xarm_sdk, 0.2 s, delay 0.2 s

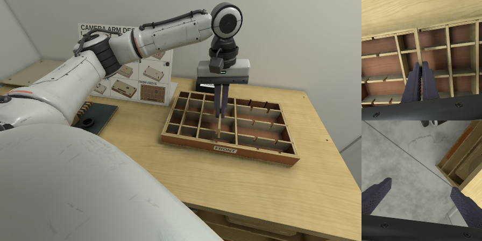R 335 -368 161, 0 0 -100, 53 85 0, 128. L 495 203 107, 2 -15 -99, -48 87 -14, 5. Base. Head 41 46. Camera 131 53 459, 52 46 -72, 66 -75 0
right.set_servo_cartesian([334.8, -367.7, 161.3, 179.8, 0.1, 147.8])
right.set_gripper_position(850)
left.set_servo_cartesian([494.8, 203.4, 107.1, -172.0, -3.1, -151.4])
left.set_gripper_position(32)
base.move(0.0, 0.0, 0.0)
head.move(41.3, 46.0)

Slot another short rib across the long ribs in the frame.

right.set_servo_cartesian([334.7, -367.7, 161.0, 179.8, 0.1, 147.8])
left.set_servo_cartesian([495.6, 204.2, 103.8, -171.8, -3.0, -151.2])
left.set_gripper_position(0)
